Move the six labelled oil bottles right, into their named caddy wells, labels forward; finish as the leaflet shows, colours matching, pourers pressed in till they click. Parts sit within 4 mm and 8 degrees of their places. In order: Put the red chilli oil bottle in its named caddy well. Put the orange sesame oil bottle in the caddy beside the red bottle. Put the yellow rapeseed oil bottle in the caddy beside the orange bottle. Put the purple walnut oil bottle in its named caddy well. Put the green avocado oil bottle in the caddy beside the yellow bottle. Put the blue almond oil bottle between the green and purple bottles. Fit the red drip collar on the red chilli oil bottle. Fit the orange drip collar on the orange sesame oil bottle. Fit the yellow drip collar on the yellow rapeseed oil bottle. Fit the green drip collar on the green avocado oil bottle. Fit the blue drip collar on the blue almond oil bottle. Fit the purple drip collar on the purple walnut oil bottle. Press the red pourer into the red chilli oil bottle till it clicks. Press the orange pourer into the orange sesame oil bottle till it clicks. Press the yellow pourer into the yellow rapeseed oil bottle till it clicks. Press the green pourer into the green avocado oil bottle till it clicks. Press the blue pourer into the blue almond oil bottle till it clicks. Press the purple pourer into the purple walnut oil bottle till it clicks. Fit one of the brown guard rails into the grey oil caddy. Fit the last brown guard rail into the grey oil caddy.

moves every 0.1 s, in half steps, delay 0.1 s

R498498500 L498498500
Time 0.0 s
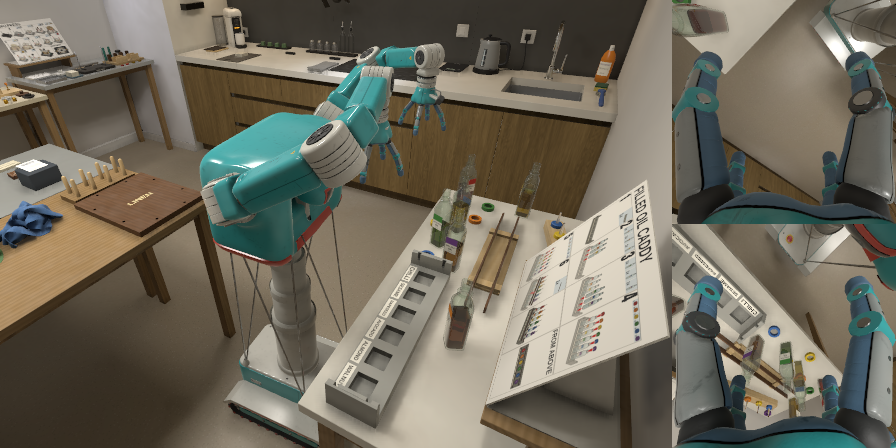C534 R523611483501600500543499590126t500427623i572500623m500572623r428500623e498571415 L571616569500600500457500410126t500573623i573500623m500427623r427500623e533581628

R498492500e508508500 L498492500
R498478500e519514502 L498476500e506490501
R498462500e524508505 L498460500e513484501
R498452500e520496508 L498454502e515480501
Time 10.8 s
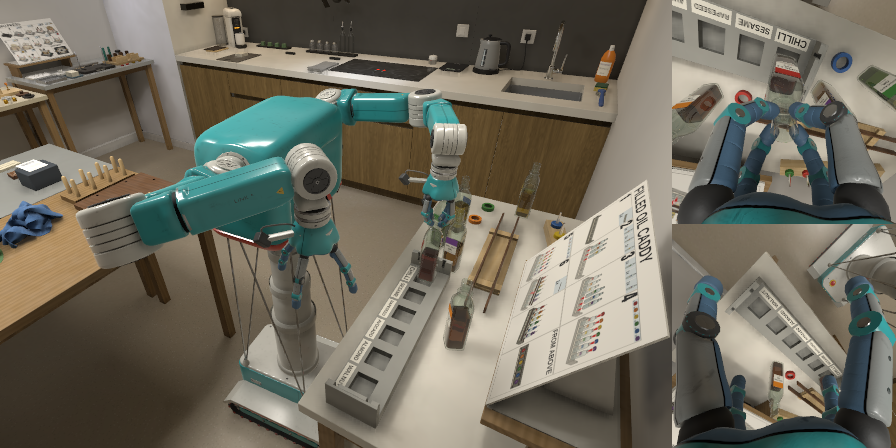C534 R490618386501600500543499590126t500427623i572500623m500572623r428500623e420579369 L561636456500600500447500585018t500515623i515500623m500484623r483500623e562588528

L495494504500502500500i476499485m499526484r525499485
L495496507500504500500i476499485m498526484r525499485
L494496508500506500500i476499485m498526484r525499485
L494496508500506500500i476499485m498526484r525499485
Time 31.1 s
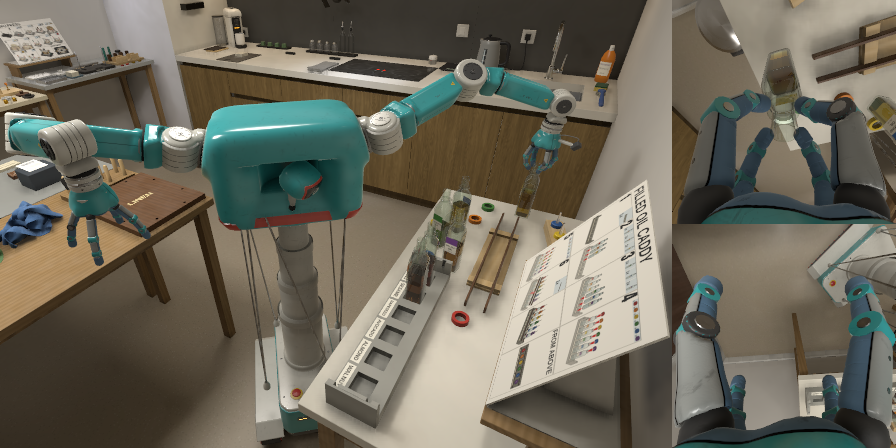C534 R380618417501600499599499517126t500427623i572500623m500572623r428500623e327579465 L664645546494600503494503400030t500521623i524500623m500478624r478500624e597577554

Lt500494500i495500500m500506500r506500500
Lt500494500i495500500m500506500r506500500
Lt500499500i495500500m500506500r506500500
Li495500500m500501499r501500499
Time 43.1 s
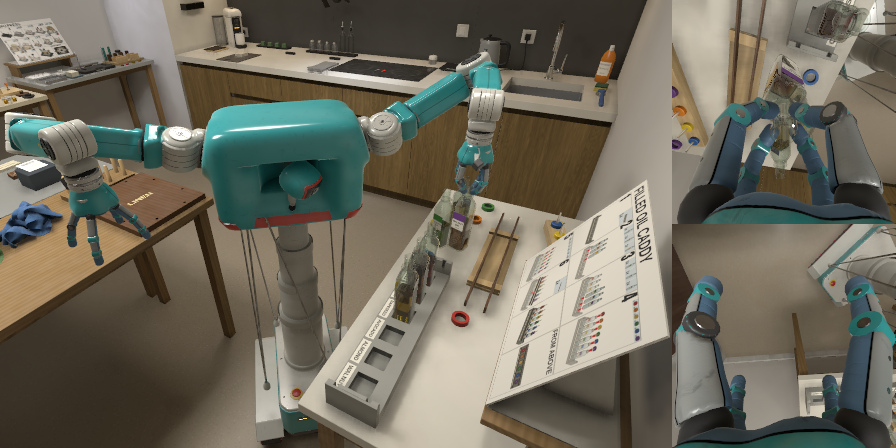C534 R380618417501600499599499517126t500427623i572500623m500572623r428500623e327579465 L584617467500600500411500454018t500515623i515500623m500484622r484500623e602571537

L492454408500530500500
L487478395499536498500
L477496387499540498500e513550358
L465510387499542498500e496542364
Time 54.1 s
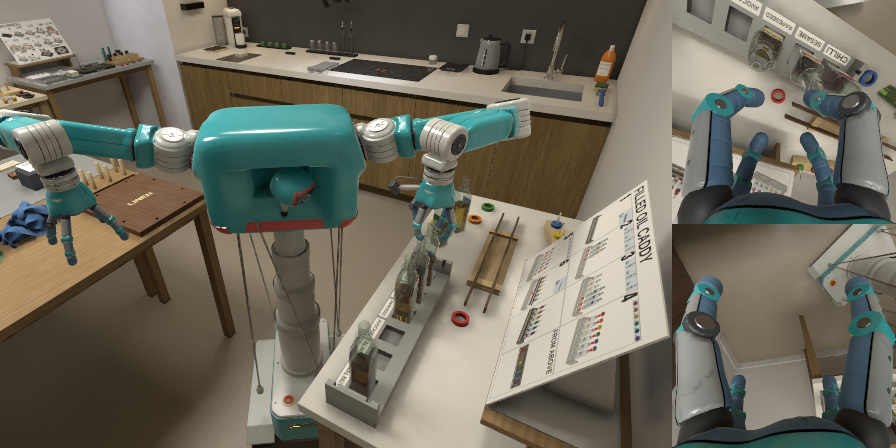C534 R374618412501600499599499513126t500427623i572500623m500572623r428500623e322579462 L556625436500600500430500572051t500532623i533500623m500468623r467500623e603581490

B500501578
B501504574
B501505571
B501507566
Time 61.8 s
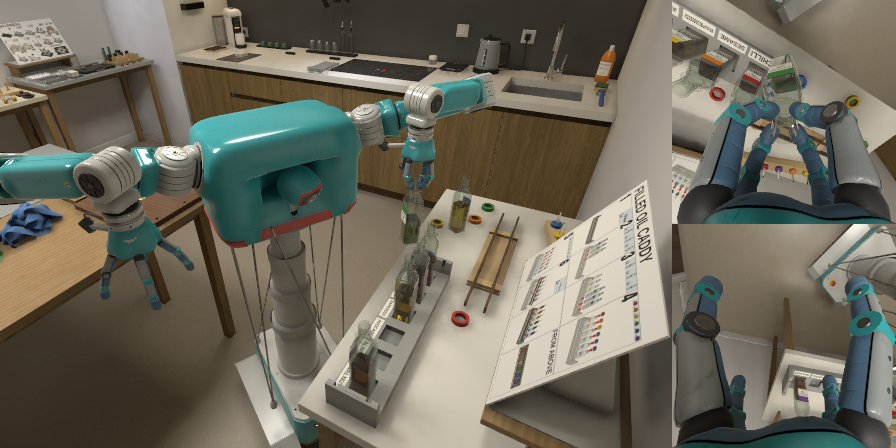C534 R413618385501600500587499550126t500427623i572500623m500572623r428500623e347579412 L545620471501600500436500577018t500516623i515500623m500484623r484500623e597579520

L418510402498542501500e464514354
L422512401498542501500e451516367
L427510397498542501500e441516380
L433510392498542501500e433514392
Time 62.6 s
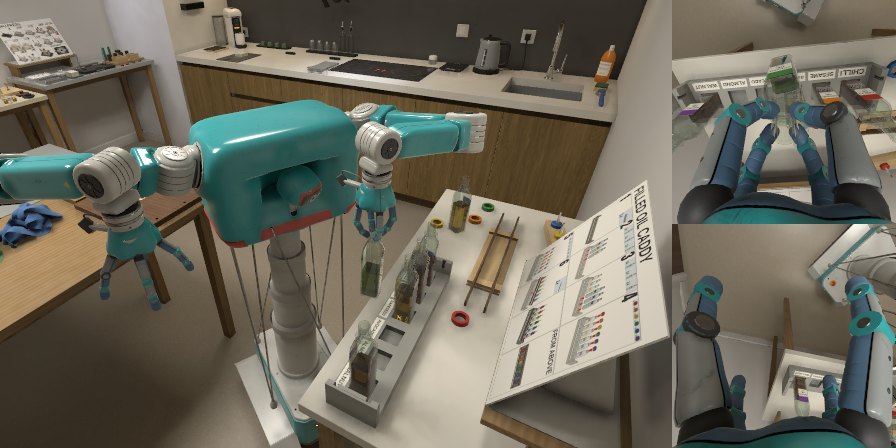C534 R413618385501600500587499550126t500427623i572500623m500572623r428500623e347579412 L519628425500600501490499599018t500516623i515500623m500484623r484500623e572586472

L532526412497518500500
L548526435498512501500
L551522455498506501500
L543514473
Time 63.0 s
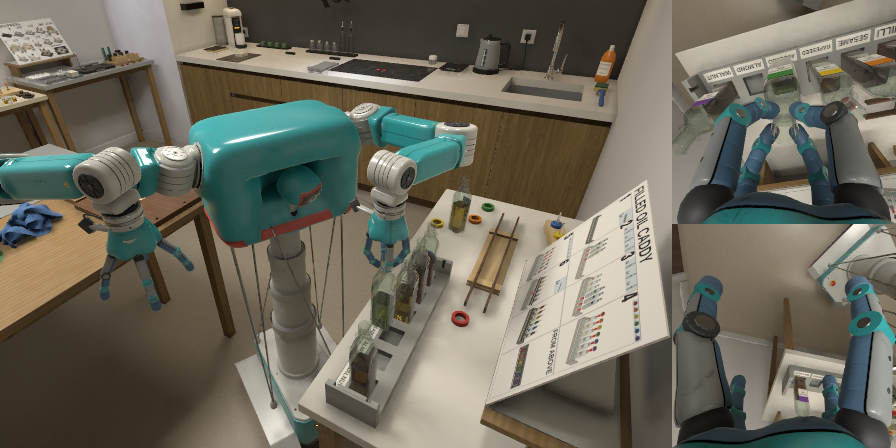C534 R413618385501600500587499550126t500427623i572500623m500572623r428500623e347579412 L528634409500600500499500600018t500516623i515500623m500484623r484500623e569591468

L527508486
L512500496
L504496502499500498500
hold
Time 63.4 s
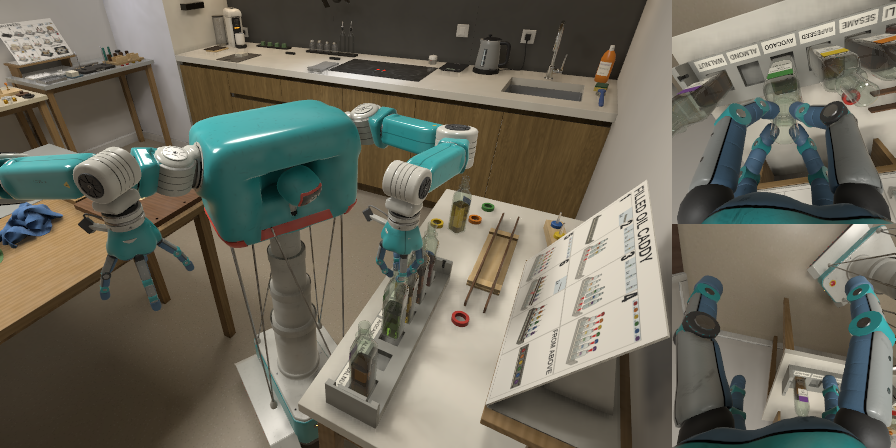C534 R413618385501600500587499550126t500427623i572500623m500572623r428500623e347579412 L531636407500600500500500600018t500516623i515500623m500484623r484500623e569592469

hold
hold
hold
hold
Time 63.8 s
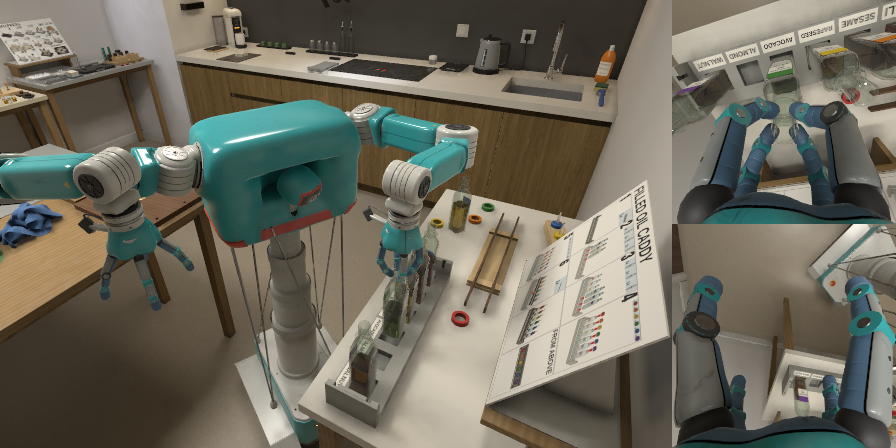C534 R413618385501600500587499550126t500427623i572500623m500572623r428500623e347579412 L531636407500600500500500600018t500516623i515500623m500484623r484500623e569592469

L498494504
hold
hold
hold
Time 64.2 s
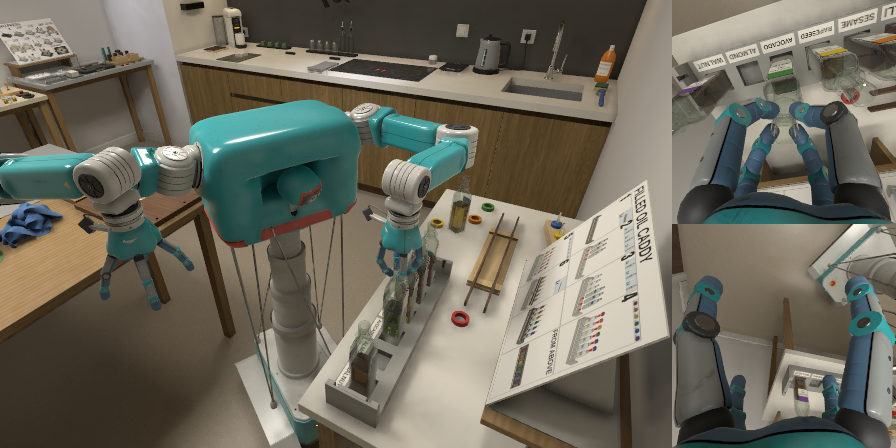C534 R413618385501600500587499550126t500427623i572500623m500572623r428500623e347579412 L531636408500600500500500600018t500516623i515500623m500484623r484500623e569591469

L497496503
L497498503
L495500504500498500500
L495502504
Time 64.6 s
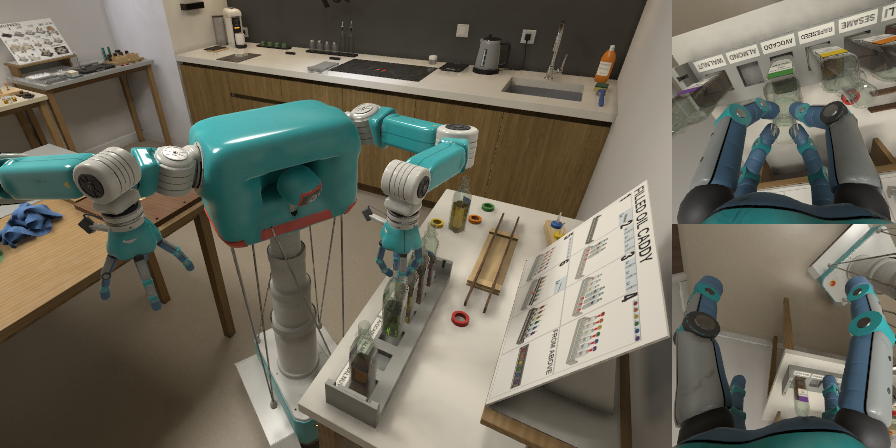C534 R413618385501600500587499550126t500427623i572500623m500572623r428500623e347579412 L531636408500600500499500600018t500516623i515500623m500484623r484500623e569592469

L497506503
L498510501
L498518501
L498522501
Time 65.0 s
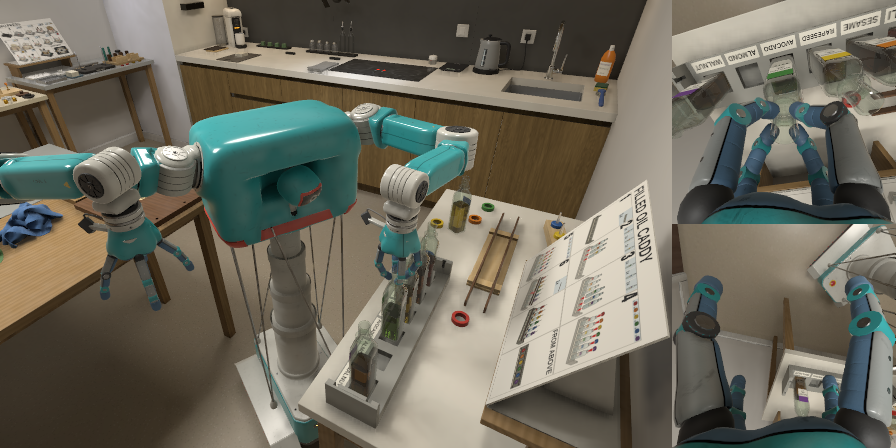C534 R413618385501600500587499550126t500427623i572500623m500572623r428500623e347579412 L531640408500600500499500600018t500516623i515500623m500484623r484500623e569594469

L498520501
L500514503
hold
hold
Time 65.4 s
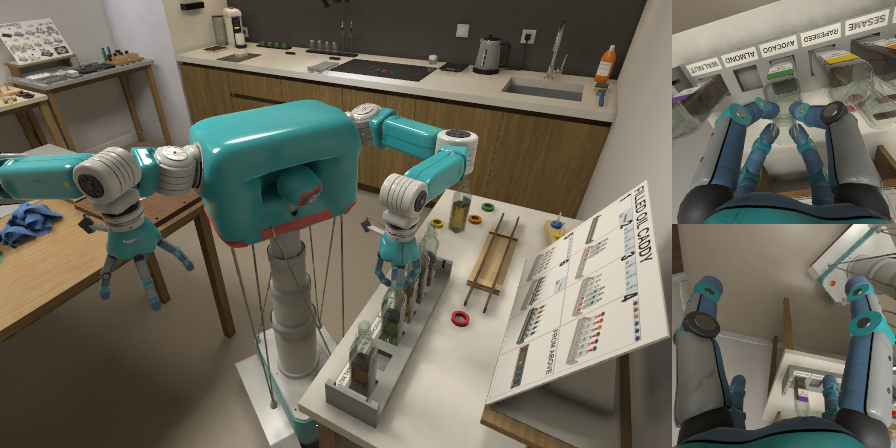C534 R413618385501600500587499550126t500427623i572500623m500572623r428500623e347579412 L531643408500600500499500600018t500516623i515500623m500484623r484500623e570595469

Lt500491496i486500493m499513493r514500493
L498498501t500500501i499500500m500501500r501500500
L498496501t500502500i501500500m500499500r499500500
L500492503t500503500i503500500m500498500r498500500
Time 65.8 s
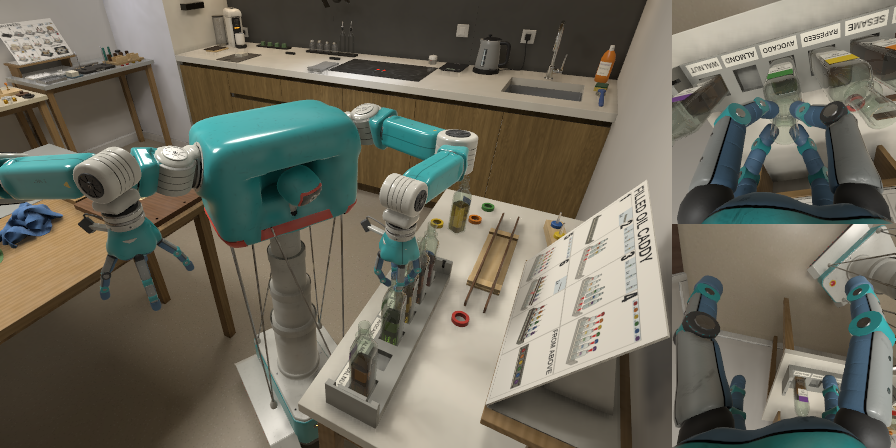C534 R413618385501600500587499550126t500427623i572500623m500572623r428500623e347579412 L531643408500600500499500600021t500517624i517500624m500483623r482500624e570595469

L500482503t500503499i503500499m500497499r497500499
L500466503t500508499i509500499m500492499r492500499
L502442506500498500500t500513500i515500500m500485500r486500500
L507420515t500512500
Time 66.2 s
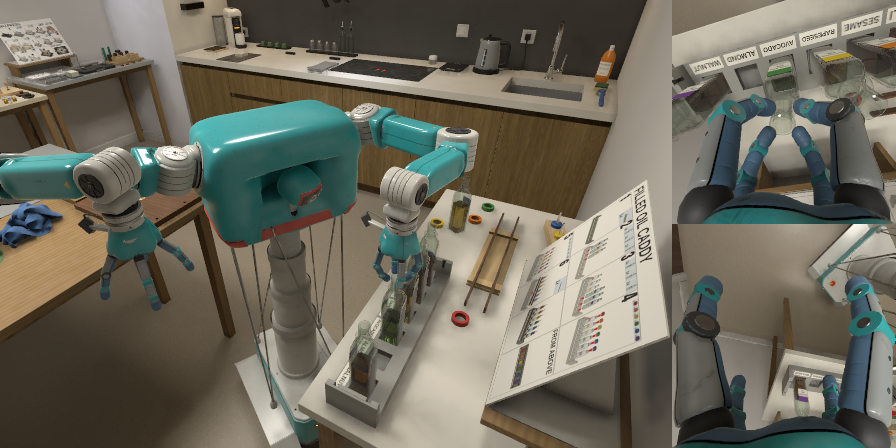C534 R413618385501600500587499550126t500427623i572500623m500572623r428500623e347579412 L531636408500600500498500600036t500525623i524500623m500476623r476500623e570592469

L526414541500494500500m500491500
L543420568500490500500e548446556
L556436591500484500500m500499500e564444582
L562454604500476500500
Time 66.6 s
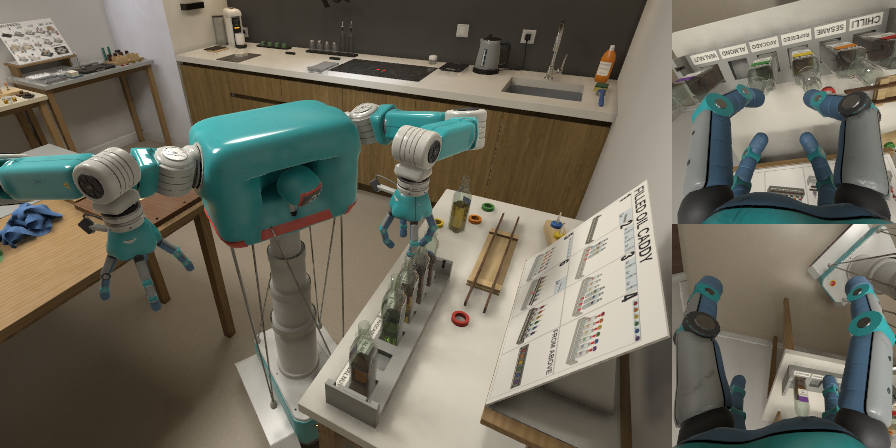C534 R413618385501600500587499550126t500427623i572500623m500572623r428500623e347579412 L539620421500600499491501600052t500533623i533500623m500467623r467500624e579581481

L566472609500470500500
L567488611503468500500
L564500610503466500500
L564508610503464500500
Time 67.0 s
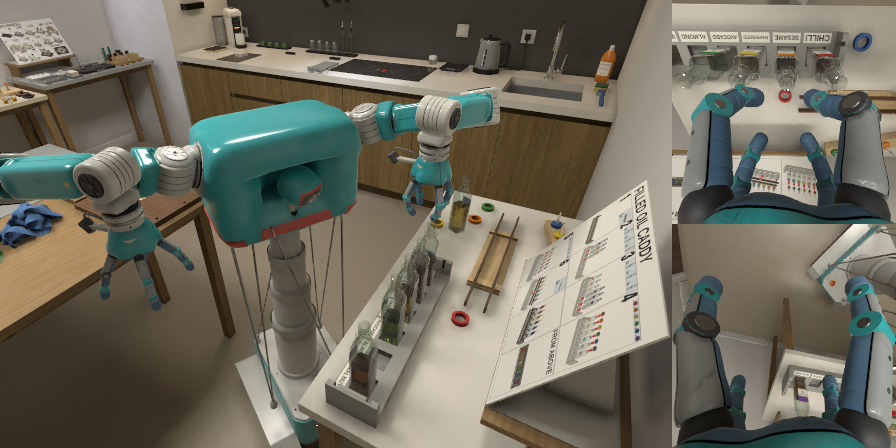C534 R413618385501600500587499550126t500427623i572500623m500572623r428500623e347579412 L553617445500600499468501595052t500533623i533500623m500467623r467500624e593579504

L564516610500466500500e532498631
L563520609500466500500
L560524608501466502500
L560526608501466502500
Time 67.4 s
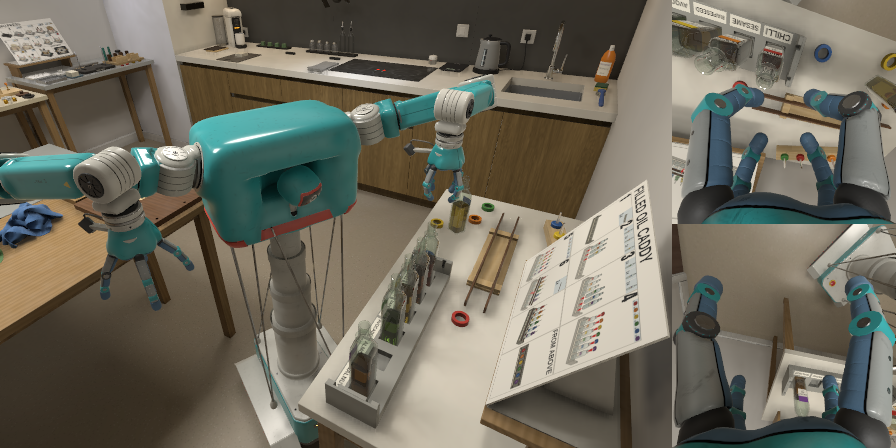C534 R413618385501600500587499550126t500427623i572500623m500572623r428500623e347579412 L567621468500600499445501583052t500533623i533500623m500467623r467500624e597579534

L563526609502464499500
L563524609502466499500
L562522607501466502500
L563522606501468502500
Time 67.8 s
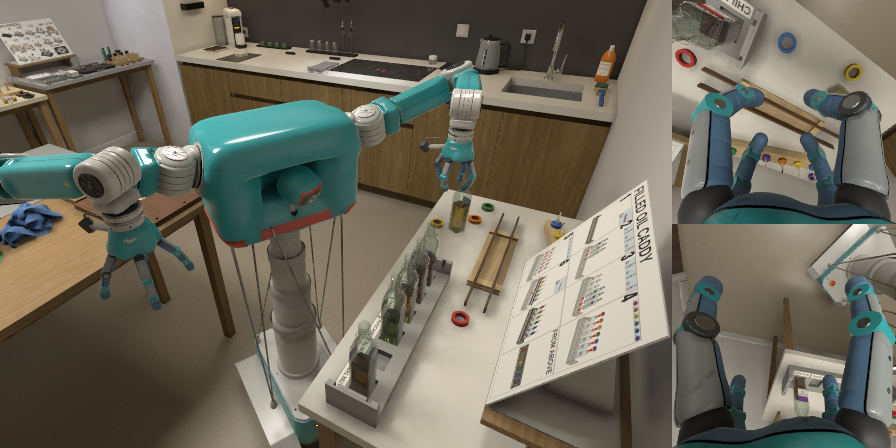C534 R413618385501600500587499550126t500427623i572500623m500572623r428500623e347579412 L581627492500600500425500566052t500533623i533500623m500467623r467500624e589576564

L563524609500472500500
L562524607500478500500
L557520598500486500500
L547518583500492500500e448496547
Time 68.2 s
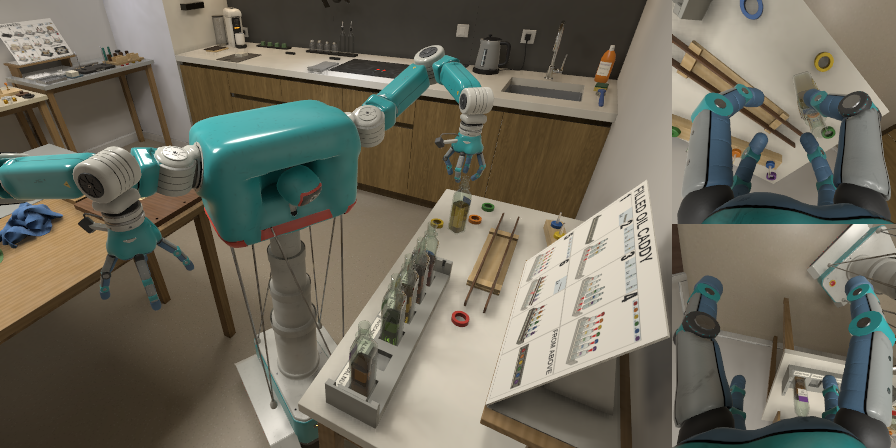C534 R413618385501600500587499550126t500427623i572500623m500572623r428500623e347579412 L595633515500600499415500553052t500533623i533500623m500467623r467500624e572570583

L532512559e468504531
L521506535e483502517
L510502515
hold
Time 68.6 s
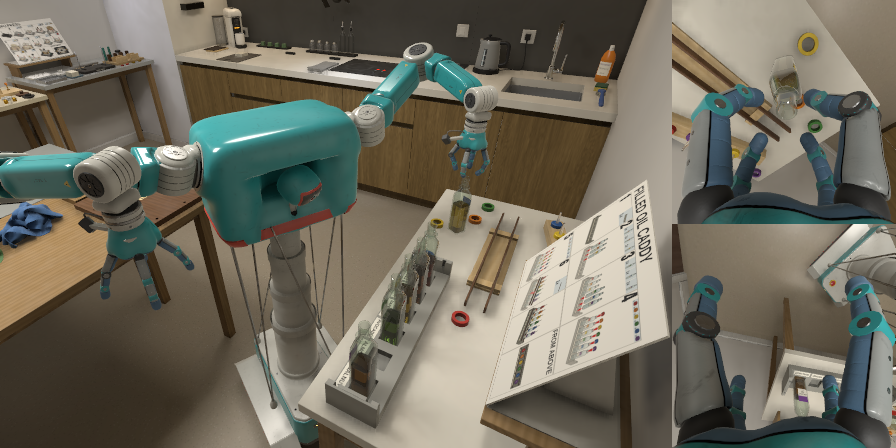C534 R413618385501600500587499550126t500427623i572500623m500572623r428500623e346579412 L600635524500600500414500551052t500533623i533500623m500467623r467500624e567571588

hold
hold
hold
hold
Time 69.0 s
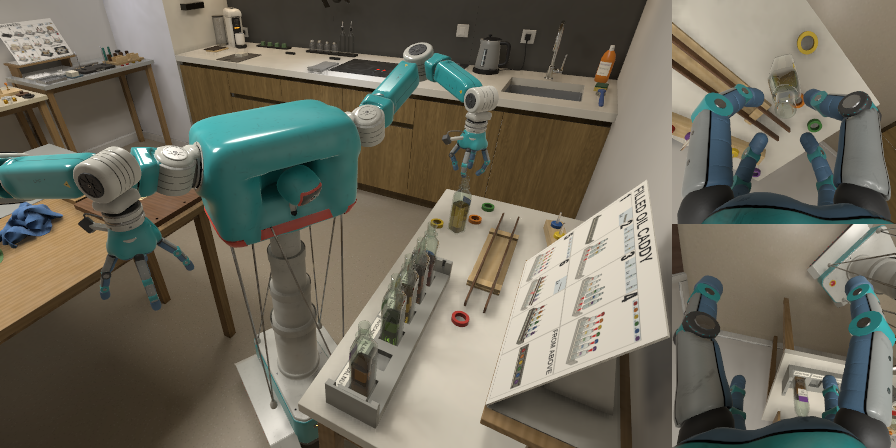C534 R413618385501600500587499550126t500427623i572500623m500572623r428500623e346579412 L600635524500600500414500551052t500533623i533500623m500467623r467500624e567571588

L499500498
hold
L500498500
hold
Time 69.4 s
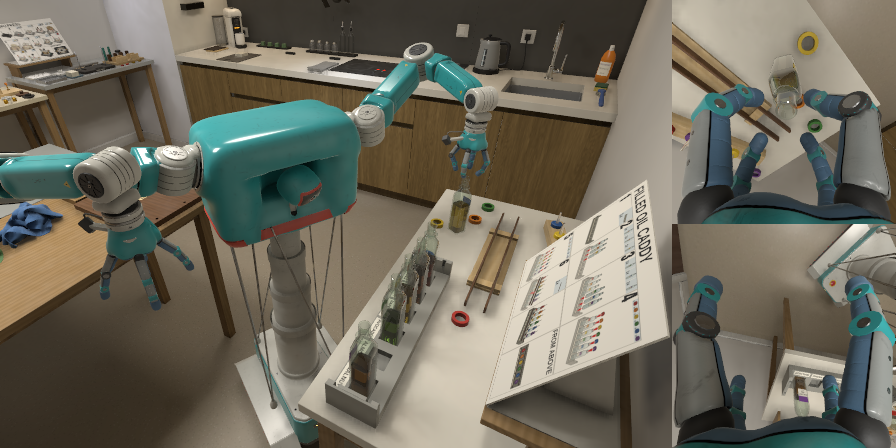C534 R413618385501600500587499550126t500427623i572500623m500572623r428500623e346579412 L600635523500600500414500551052t500533623i533500623m500467623r467500624e567571588

hold
L503506503t500495500i494500500m500505500r506500500
L507516505
L507532505m500505500
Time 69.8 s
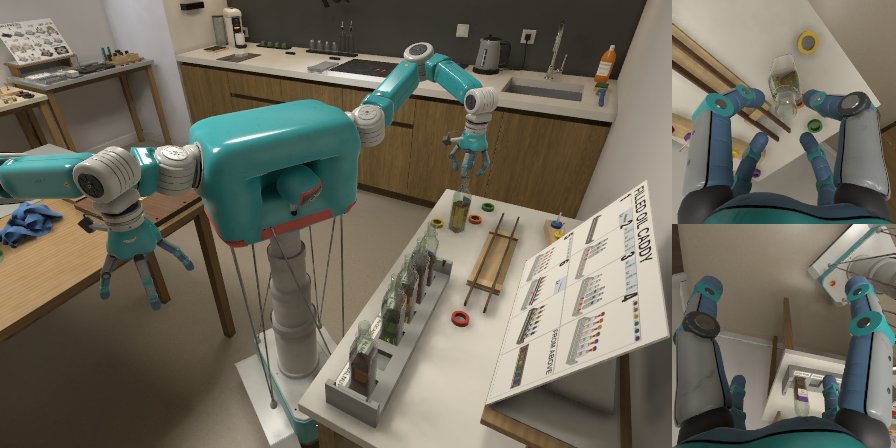C534 R413618385501600500587499550126t500427623i572500623m500572623r428500623e346579412 L600637524500600500414500551046t500529623i530500623m500470623r470500624e567571587

L504542505t500495500i494500500m500505500r506500500
L500538503t500496500i494500500m500505500r506500500
L500524500t500496500i494500500m500505500r506500500
L500510500t500496500i494500499m500505500r506500499
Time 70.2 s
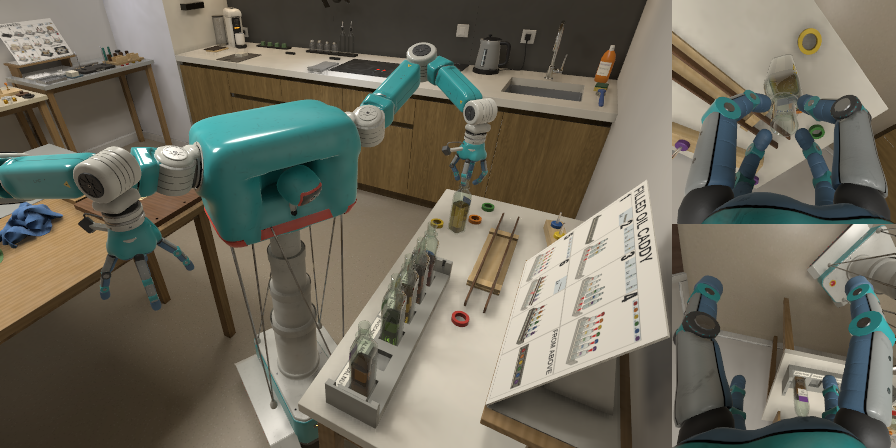C534 R413618385501600500587499550126t500427623i572500623m500572623r428500623e346579412 L601645524500600500414500551036t500524623i523500624m500475623r477500624e569571586

Lt500496500i494500499m500505500r506500499
Lt500496500i494500500m500505500r506500500
L498498501t500495500m500505500r505500500
Lt500495500i501500500m500505500r505500500
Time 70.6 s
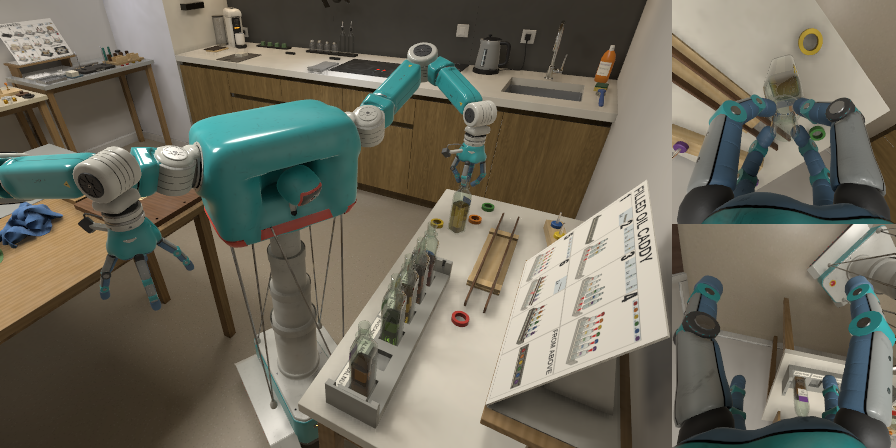C534 R413618385501600500587499550126t500427623i572500623m500572623r428500623e346579412 L601645524500600500414500552026t500520623i518500624m500481623r482500623e569571586

L500498503500498500500t500495500i501500500m500505500r501500500
L501498502t500501500m500505500
Lt500499499i498500499m500502499r502500499
Lt500492496i489500495m500510494r512500494
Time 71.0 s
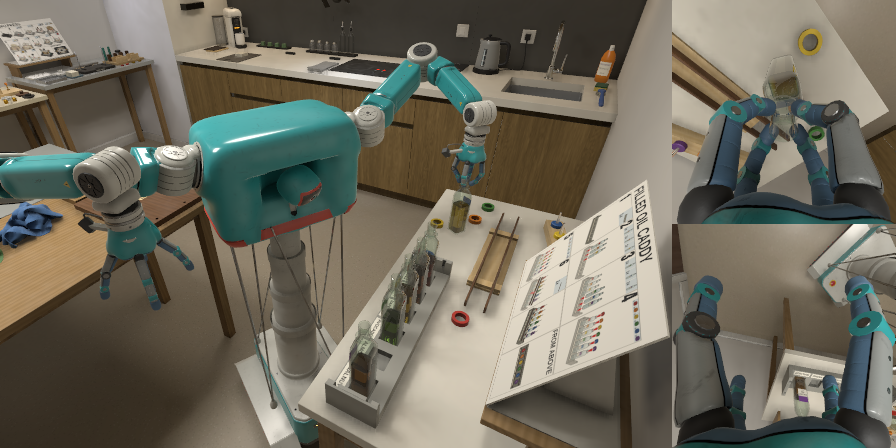C534 R413618385501600500587499550126t500427623i572500623m500572623r428500623e346579412 L601645524500600500414500551022t500519624i519500624m500484624r483500624e569571586

Lt500484492i479500489m500518489r521500488
Lt500480490i474500485m500524485r526500484
hold
L500492500
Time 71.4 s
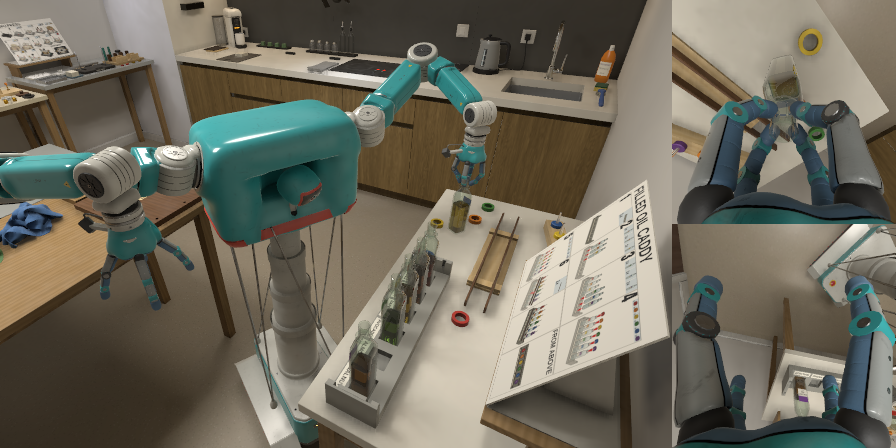C534 R413618385501600500587499550126t500427623i572500623m500572623r428500623e346579412 L601646524500600500414500551018t500517623i517500622m500485622r485500622e569571586

L500482500
L496464498
L491444495
L478428482500496500500
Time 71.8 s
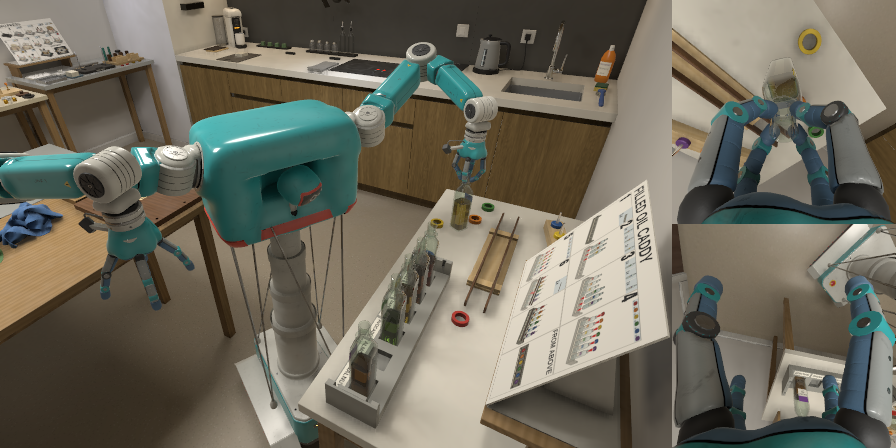C534 R413618385501600500587499550126t500427623i572500623m500572623r428500623e347579412 L600639524500600500414500551018t500517623i517500622m500485622r485500622e568570587

L459424466500490500500
L439430447500484500500e523508484
L420442431502476499500e543512467
L413454421502466499500
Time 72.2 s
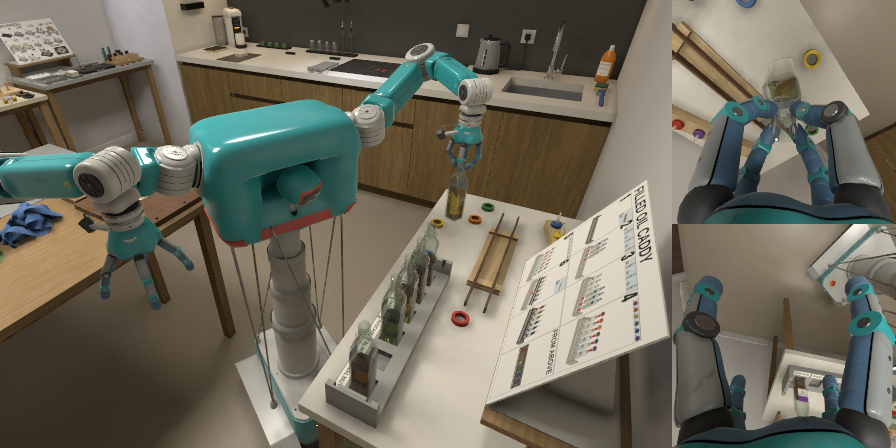C534 R413618385501600500587499550126t500427623i572500623m500572623r428500623e347579412 L588625513501600500408501540018t500517623i517500622m500485622r485500622e572571584

L411466420500458500500
L411474420498452501500
L414482420498448501500
L414488420500446500500
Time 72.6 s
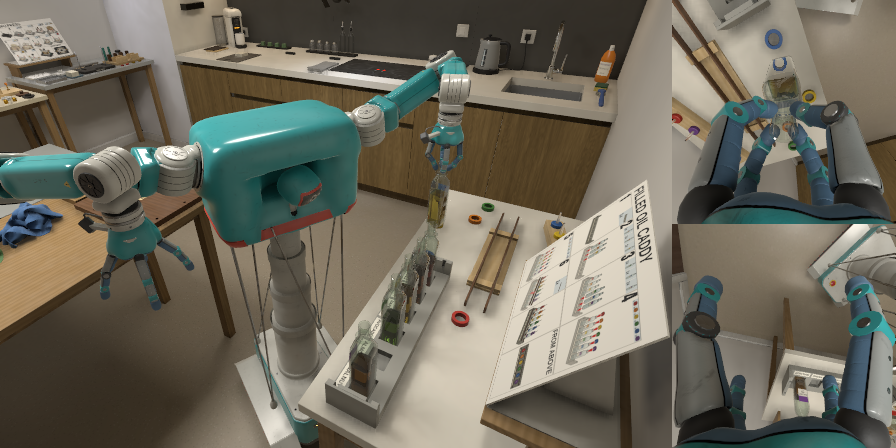C534 R413618385501600500587499550126t500427623i572500623m500572623r428500623e346579412 L569620495500600500400500507018t500517623i517500622m500485622r485500622e588575564

L416492419500446500500e558518352
L417494418500446500500
L419498416499446498500
L419504414497446500500
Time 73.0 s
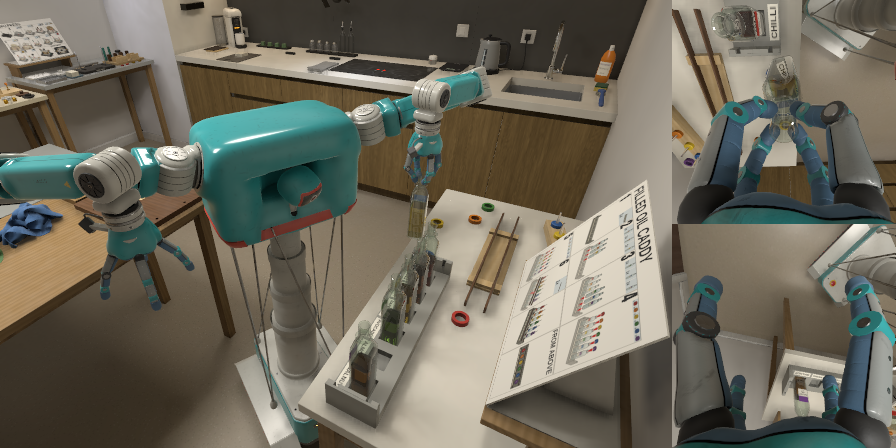C534 R413618385501600500587499550126t500427623i572500623m500572623r428500623e346579412 L551619477501600501405501468018t500517623i517500622m500485622r485500622e597578530

L421506412498446501500
L424506413498446501500e466490370
L425506411497446500500e455486382
L427506407497446500500e446486389
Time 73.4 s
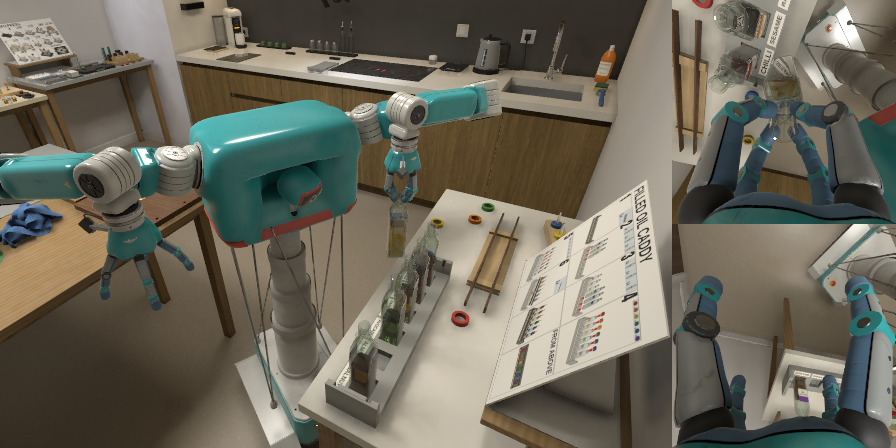C534 R413618385501600500587499550126t500427623i572500623m500572623r428500623e347579412 L534622457500600500425500434018t500517623i517500622m500485622r485500622e591576501

L430506408498448501500
L433504405498448501500
L436504403499448498500
L439504400499448498500t500482489i476501486r524501485
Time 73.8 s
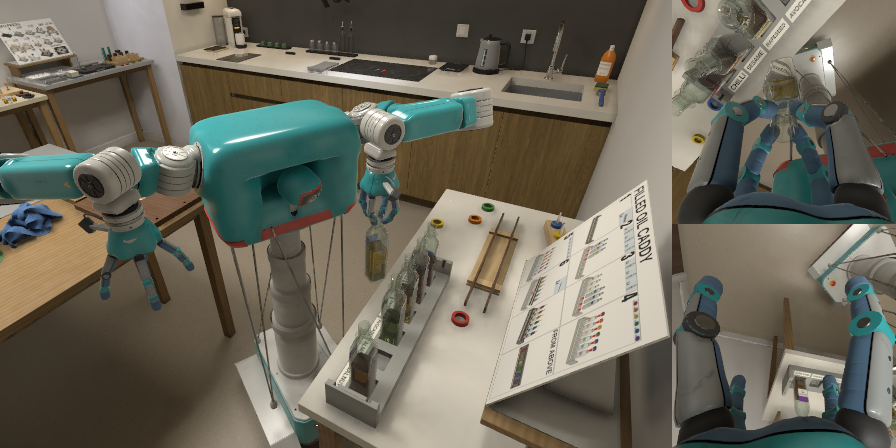C534 R413618385501600500587499550126t500427623i572500623m500572623r428500623e347579412 L519624436500600501456501410018t500517623i517500622m500485622r485500622e576575480

L444504396497450500500
L457508390497454500500
L473512385498460501500
L496520387498470501500
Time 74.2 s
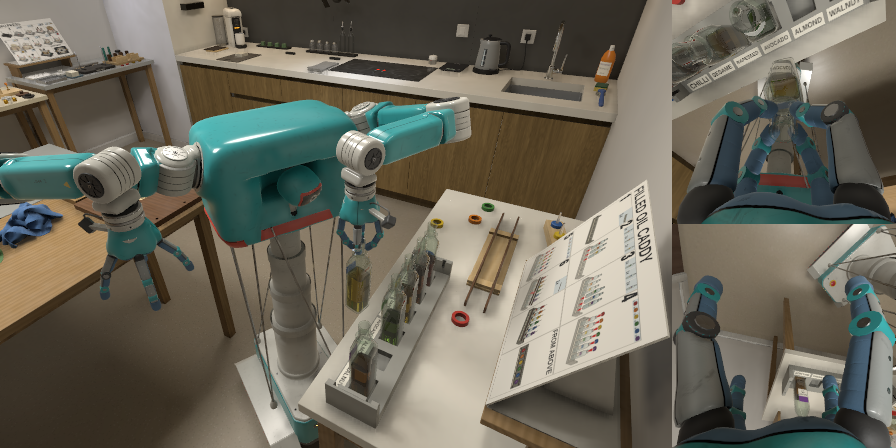C534 R413618385501600500587499550126t500427623i572500623m500572623r428500623e347579412 L510627412500600501489501401018t500516623i517500622m500485622r485500622e558577465

L522524400497478500500
L541524420497486500500i476501486r524501486
L551522443497492500500i476501486r524501486
L546516465498496501500i476501486r524501486
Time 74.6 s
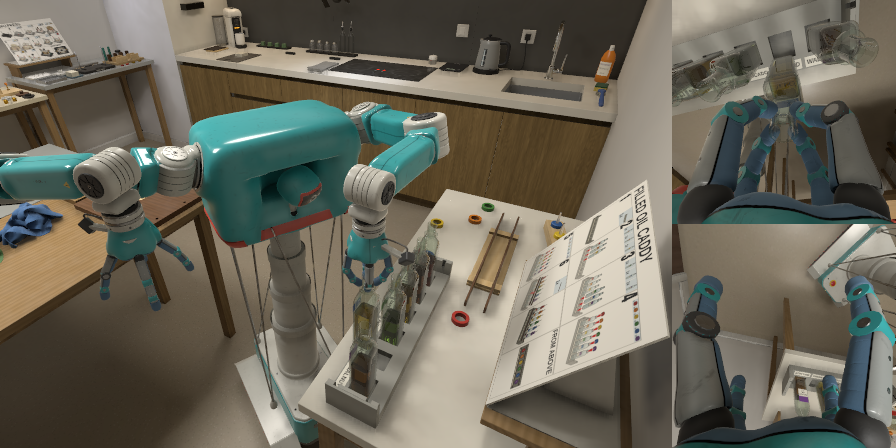C534 R413618385501600500587499550126t500427623i572500623m500572623r428500623e347579412 L517634394500600500501500400018t500516623i517500622m500485622r485500623e548583459

L533510481i476501486r524501485
L518502490i476501486r524501485
L506498498499500498500i476501486r524501485
Li476501486r524501485
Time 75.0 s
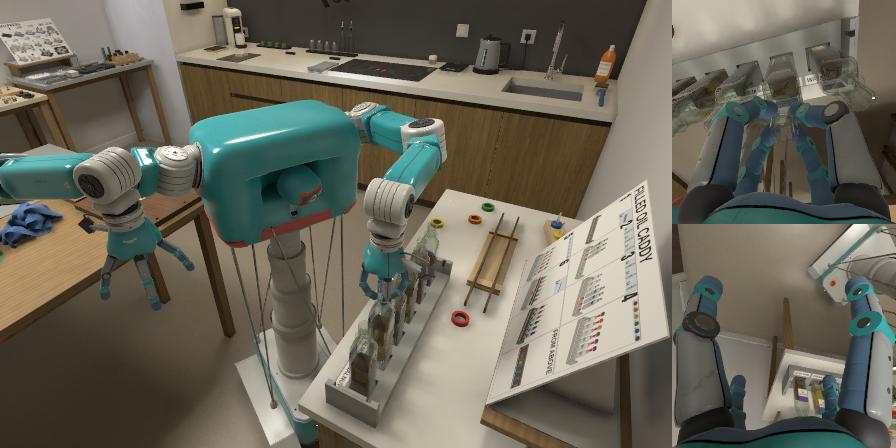C534 R413618385501600500587499550126t500427623i572500623m500572623r428500623e347579412 L522636391500600500502500400018t500516623i517500622m500485622r485500623e548585458

Li476501486r524501485
Li476501486r524501485
L500494503i476501486r524501485
Li476501486r524501485
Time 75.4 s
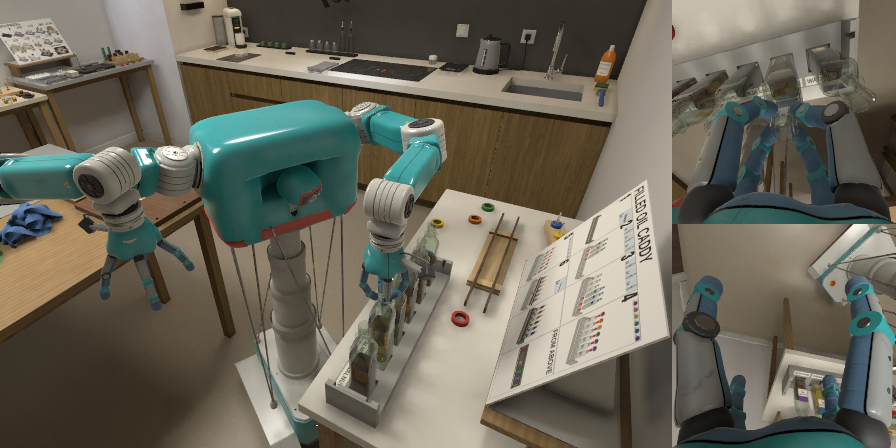C534 R413618385501600500587499550126t500427623i572500623m500572623r428500623e347579412 L522636391500600500502500400018t500516623i517500622m500485622r485500623e548585458

L498496504i476501486r524501485
L497496503500498500500i476501486r524501485
L497498503i476501486r524501485
L495500504i476501486r524502485
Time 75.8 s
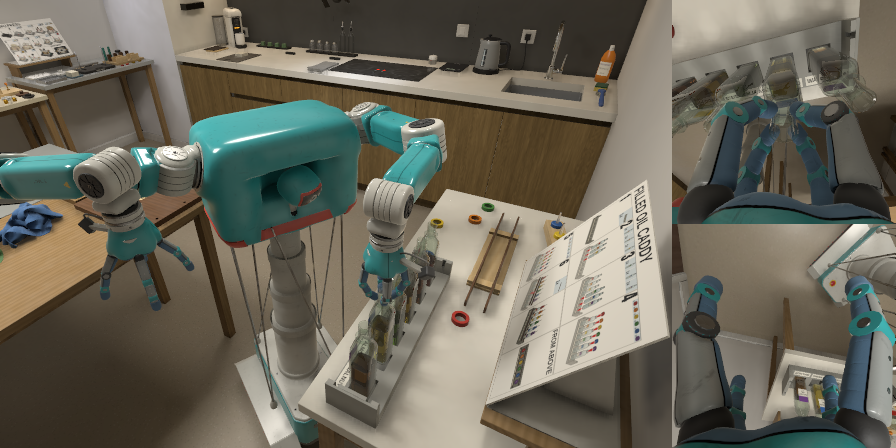C534 R413618385501600500587499550126t500427623i572500623m500572623r428500623e347579412 L521636391500600500503500400018t500516623i517500622m500485622r485500623e548585458

L498504504i476501486r524502485
L498508504i476501486r524502485
L498516501i476501486r524502485
L498522501i476502486r524502485
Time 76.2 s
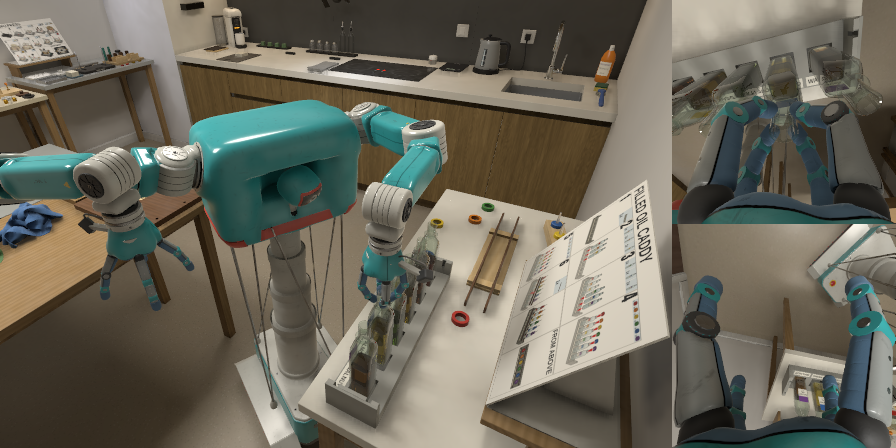C534 R413618385501600500587499550126t500427623i572500623m500572623r428500623e347579412 L521639391500600500503500400018t500516623i517500622m500485622r485500623e549586458

L498520501i476502486r524502485
L500514503i476502486r524502485
Li476502486r524502485
Li476502486r524502485
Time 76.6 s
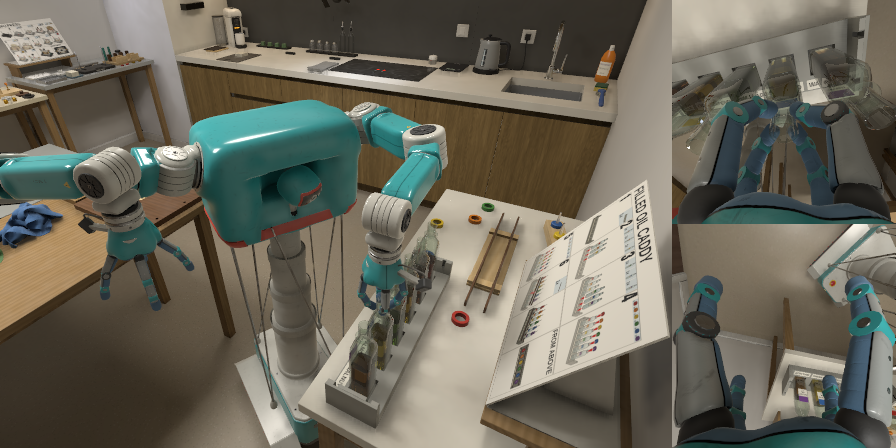C534 R413618385501600500587499550126t500427623i572500623m500572623r428500623e347579412 L521643391500600500503500400018t500516623i517500622m500485622r485500623e549588458

Li476502486r524502485
L498498501i476502486r524502485
L498500501t500486492i481501490m500518490r519501489
L498498501t500495498i493500497m500506497r507501497
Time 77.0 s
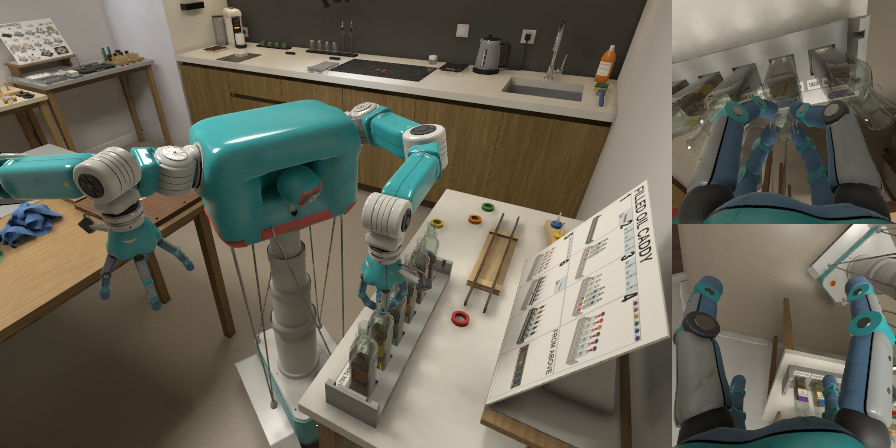C534 R413618385501600500587499550126t500427623i572500623m500572623r428500623e347579412 L521643391500600500503500400018t500516623i517500622m500485622r485500623e549588458

L498496501t500501500i501500500m500499500r499500500
L498494501t500502500i502500500m500498500r498500500
L498490501t500503500i503500500m500497500r497500500
L498478501t500504500i504500500m500496500r496500500
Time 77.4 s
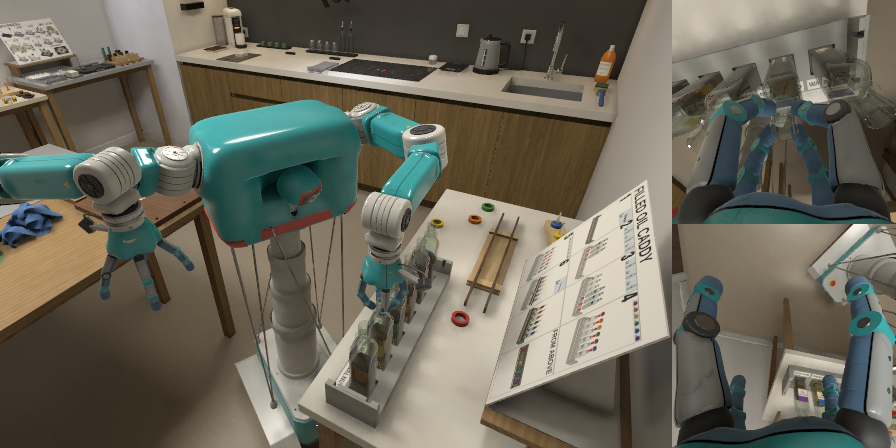C534 R413618385501600500587499550126t500427623i572500623m500572623r428500623e347579412 L521642391500600500503500400024t500519623i520500623m500482623r483500623e549588458

L501464502t500512500i512500500m500487500r486500500
L507440505t500519500i519500500m500480500r479500500
L516422507500504500500t500519500i520500500m500479500r478500500
L541422516500514500500t500513500i514500500
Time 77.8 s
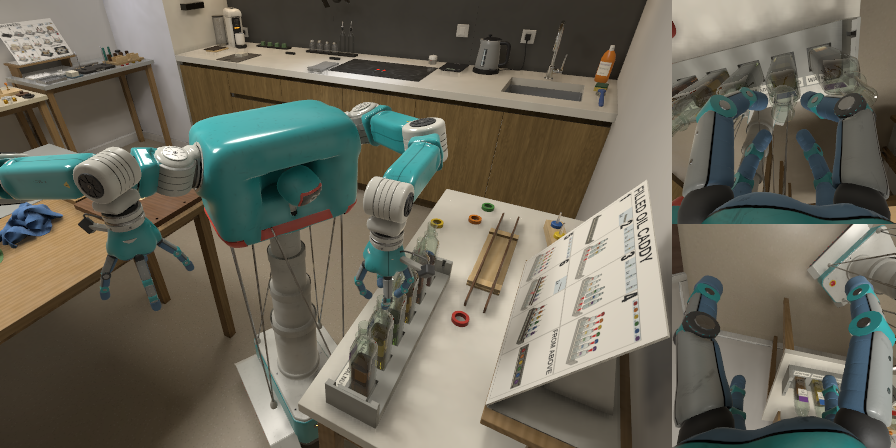C534 R413618385501600500587499550126t500427623i572500623m500572623r428500623e347579412 L523631392500600500502500400057t500536623i535500623m500466623r466500623e549582459

L564436525500526500500m500491500
L583466533500542500500
L592498536500554500500
L590528538500560500500
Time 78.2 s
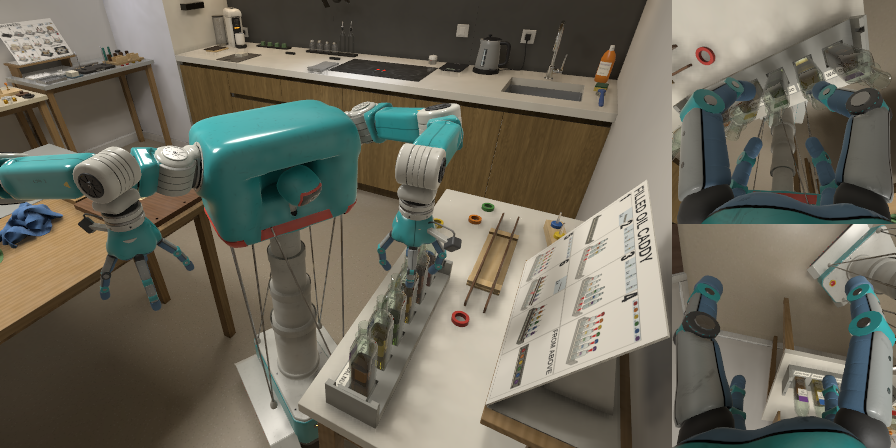C534 R413618385501600500587499550126t500427623i572500623m500572623r428500623e347579412 L539624398500600499473500404071t500542623i542500623m500458623r458500623e562579467

L583548535500564500500
L575564535503566500500
L568572532502566499500
L559578532500566500500
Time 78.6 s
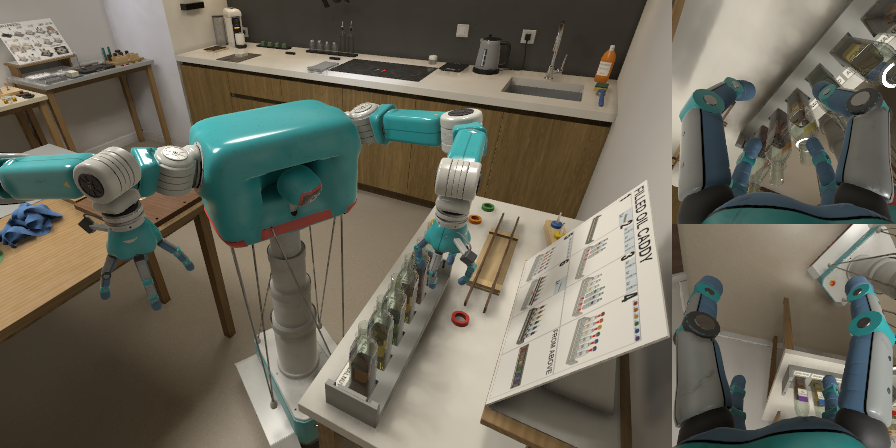C534 R413618385501600500587499550126t500427623i572500623m500572623r428500623e347579412 L556637405500600500431500428072t500542623i542500623m500457623r458500623e576587475

L552582532500566500500
L546586535500566500500
L542588538500566500500
L540592542500562500500
